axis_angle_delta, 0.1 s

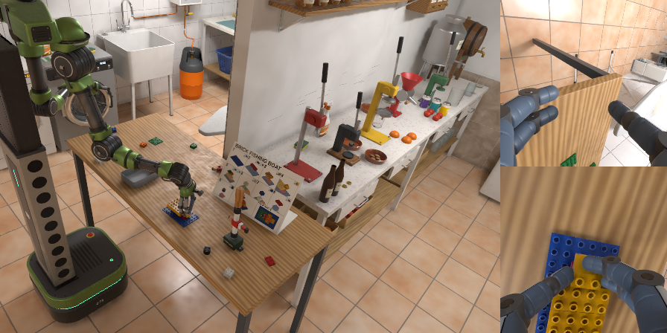R 333 -635 55, -10 -19 -98, -93 -34 16, 16, tips 0 -17 144, 12 7 144, -12 23 147. L 508 419 141, 62 -15 -77, 78 1 62, 51, tips 0 35 145, 12 -34 147, -12 -34 146. Base. Camera -485 -1644 1259, 63 52 -58, 69 -71 12

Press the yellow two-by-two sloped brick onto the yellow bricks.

right position: 0.0 0.0 -0.9; gripper: 0.1; thumb: 0.0 1.7 -0.7; index: 0.0 0.0 0.1; middle: 0.0 -3.0 -1.4
left position: 0.0 0.0 0.0; gripper: 5.1; thumb: 0.0 0.0 0.0; index: 0.0 0.0 0.0; middle: 0.0 0.0 0.0
base: 0.0 0.0 0.0
